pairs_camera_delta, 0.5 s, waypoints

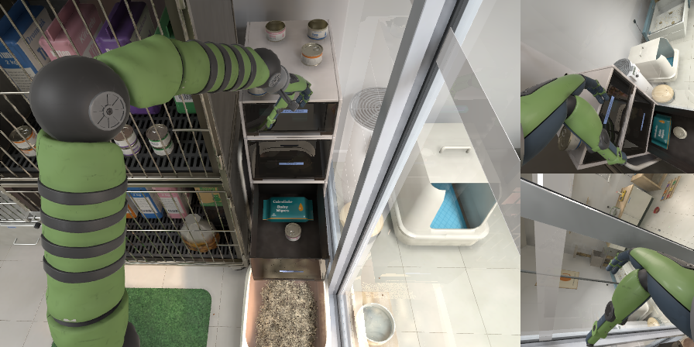R 170 341 312, 38 -81 44, 90 44 3, 118, tips 15 -28 141, 23 110 144, 6 110 144. L 68 -164 915, -11 43 90, -73 57 -36, 105, tips 15 19 143, 23 -101 144, 6 -101 144. Camera 1681, -6 -59 -81

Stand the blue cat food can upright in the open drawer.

R: position x=+0 y=+0 z=+0 rotation rx=-0.1 ry=+0.0 rz=+0.0 | L: position x=-68 y=-113 z=+33 rotation rx=+5.6 ry=-19.3 rz=-11.4 grip=-1 thumb thumb_x=+0 thumb_y=-1 thumb_z=+0 index index_x=+0 index_y=+2 index_z=+0 middle middle_x=+0 middle_y=+2 middle_z=+0
